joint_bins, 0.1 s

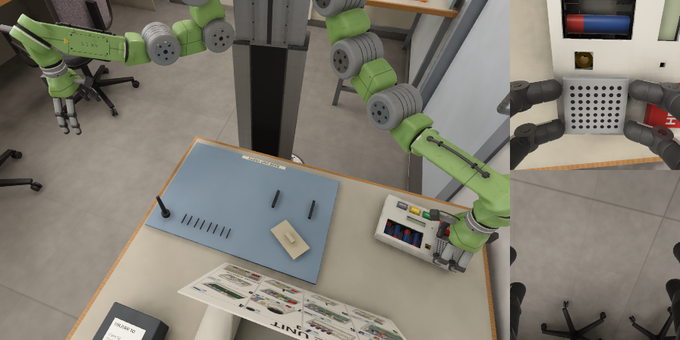R joints 52 -18 96 37 113 156 55, 336 -521 947, 0 0 -100, 99 11 0, 126, tips 18 -74 147, 18 74 147, -18 74 147, -18 -74 147. L joints 39 41 20 37 42 -122 -14, 538 562 837, 0 0 -100, -95 30 0, 49, tips 18 33 135, 18 -32 132, -18 -32 132, -18 32 132. Torso joints 670. Base. Camera 922 140 1579, -59 -12 -80, -19 98 0

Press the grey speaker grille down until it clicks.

128 128 128 128 128 128 128 255 128 128 128 128 128 128 128 128 128 128 128 128 128 128 129 128 128 127 129 100 128 128 128 128 128 128 128 128 128 128 128 128 128 128 128 128
